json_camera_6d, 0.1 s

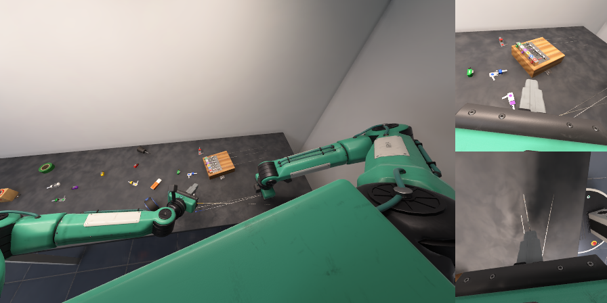R 169 208 737, 7 61 79, 25 76 -60, 0. L -147 161 689, 31 -36 88, 93 28 -22, 0. Base. Head -22 51. Camera 754, 0 -62 -78
{"right": {"position": [0.169, 0.208, 0.737], "rotation": [0.967, -0.239, 0.092, 0.246, 0.759, -0.603], "gripper": 0.000}, "left": {"position": [-0.147, 0.161, 0.689], "rotation": [0.166, -0.892, -0.420, 0.935, 0.278, -0.221], "gripper": 0.000}, "base": [0.000, 0.000, 0.000], "head": [-0.386, 0.898]}

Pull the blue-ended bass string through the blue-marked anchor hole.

{"right": {"position": [0.165, 0.201, 0.730], "rotation": [0.967, -0.239, 0.092, 0.245, 0.758, -0.604], "gripper": 0.000}, "left": {"position": [-0.147, 0.161, 0.689], "rotation": [0.166, -0.892, -0.420, 0.935, 0.278, -0.221], "gripper": 0.000}, "base": [0.000, 0.000, 0.000], "head": [-0.386, 0.897]}
